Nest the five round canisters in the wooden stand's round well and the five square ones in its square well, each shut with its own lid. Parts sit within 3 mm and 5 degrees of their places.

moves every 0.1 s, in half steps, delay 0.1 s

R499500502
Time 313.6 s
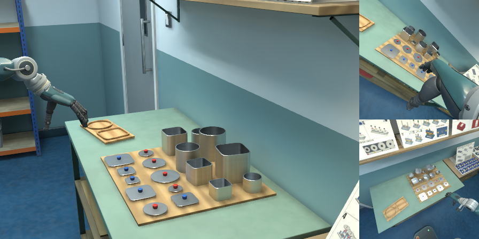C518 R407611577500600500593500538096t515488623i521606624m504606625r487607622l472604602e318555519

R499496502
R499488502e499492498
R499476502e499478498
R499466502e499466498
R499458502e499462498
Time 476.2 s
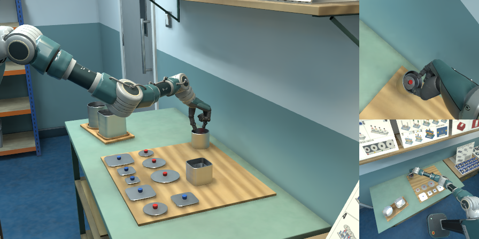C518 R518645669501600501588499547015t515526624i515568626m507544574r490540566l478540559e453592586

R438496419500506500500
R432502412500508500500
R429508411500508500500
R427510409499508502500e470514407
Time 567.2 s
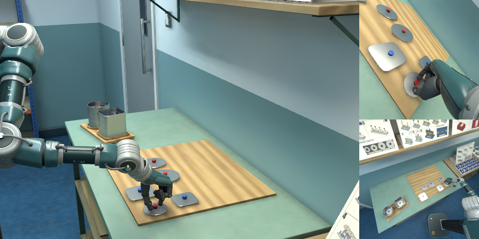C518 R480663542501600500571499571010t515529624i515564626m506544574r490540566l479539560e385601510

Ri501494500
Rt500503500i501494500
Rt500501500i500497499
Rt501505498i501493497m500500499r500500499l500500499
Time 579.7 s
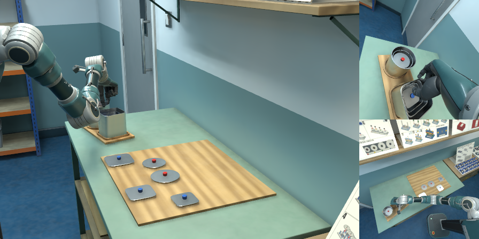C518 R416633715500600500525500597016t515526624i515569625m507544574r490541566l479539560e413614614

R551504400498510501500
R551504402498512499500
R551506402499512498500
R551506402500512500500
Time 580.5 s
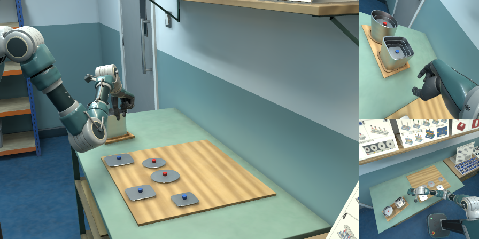C518 R439635673500600500541500591016t515526624i515569625m507544574r490541566l479539560e424620576

R551504402498512499500
R549504403498512501500
R549504403500512500500
R549504401500514500500e474490422
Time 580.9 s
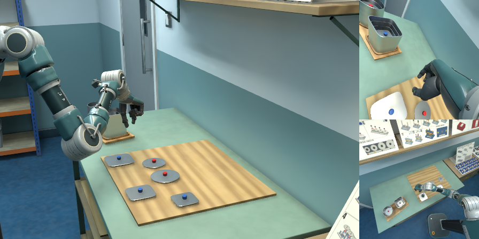C518 R450636653500600500549500587016t515526624i515569625m507544574r490541566l479539560e423619557

R551504400500514500500
R551504402498512499500
R550504405498512499500
R550504405500512500500
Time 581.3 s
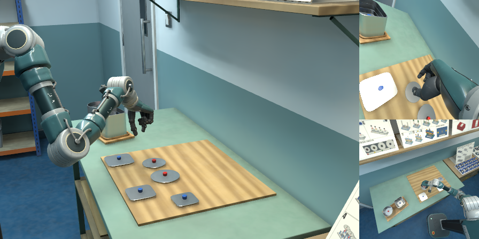C518 R462637631500600500557500582016t515526624i515569625m507544574r490541566l479539560e417616540

R549504403500512500500
R549504403499512498500
R550506405499512498500
R550506405500512500500
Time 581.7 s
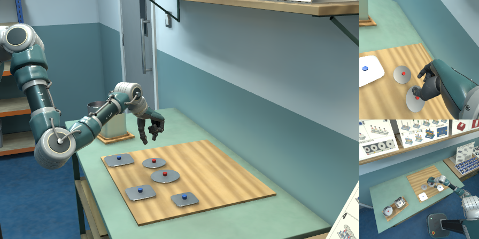C518 R473638611501600500564500577016t515526624i515569625m507544574r490541566l479539560e411611527

R550504405500512500500
R550504405500512500500
R550504405498510499500
R550504405498510499500
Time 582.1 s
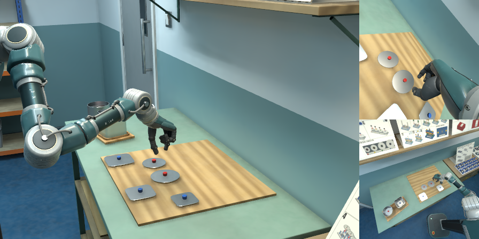C518 R484639590501600500570499571016t515526624i515569625m507544574r490541566l479539560e406605519

R550506406500510500500
R548514407500510500500
R547524411499508498500
R539544426499506498500
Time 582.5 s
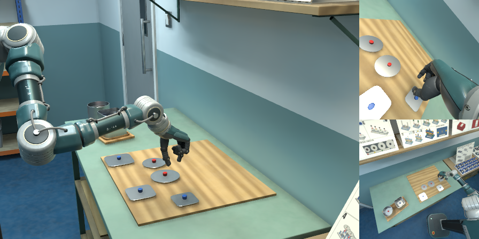C518 R495640569501600500575500566016t515526624i515569625m507544574r490541566l479539560e406600513

R529560443500506500500
R516560467500506500500
R505546488
R498526501498502499500
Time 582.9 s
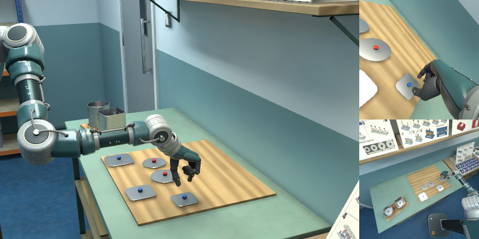C518 R502651555501600500578499562016t515526624i515569625m507544574r490541566l479539560e406601514

R499508502e501510510
R498500501
hold
hold
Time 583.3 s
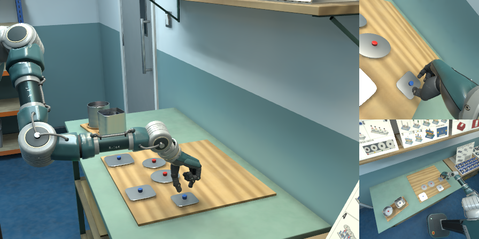C518 R503655555501600500579499561016t515526624i515569625m507544574r490541566l479539560e405603516

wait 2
R499498504
R498498507
R498500507
R497500505
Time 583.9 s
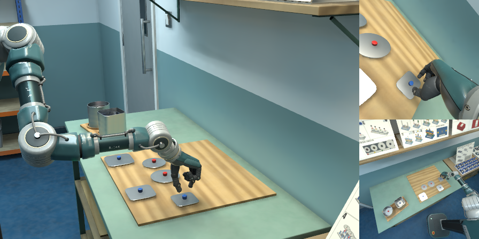C518 R503655555501600499579499561016t515526624i515569625m507544574r490541566l479539560e406603516

hold
hold
R499506502
R499516504
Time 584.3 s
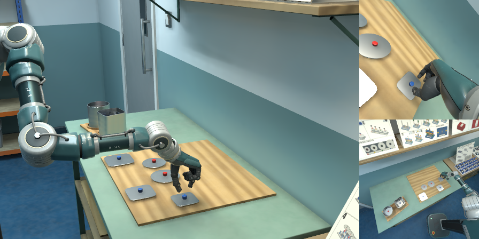C518 R503655556501600499579499561016t515526624i515569625m507544574r490541566l479539560e405603516

R498524507502500499500
R497528505
R499526502
R499518502
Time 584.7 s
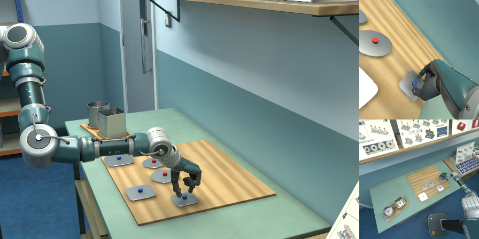C518 R503661556501600500579499561016t515526624i515569625m507544574r490541566l479539560e405605518

R499510502
hold
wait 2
Rt500505500i500497500
hold
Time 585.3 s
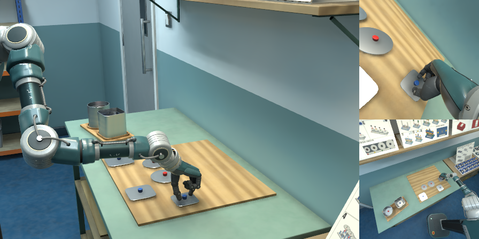C518 R503663556501600500579499561016t515526624i515569625m507544574r490541566l479539560e405606519

Ri500496500
Rt500504500i500496500
hold
Rt500504500i500496500
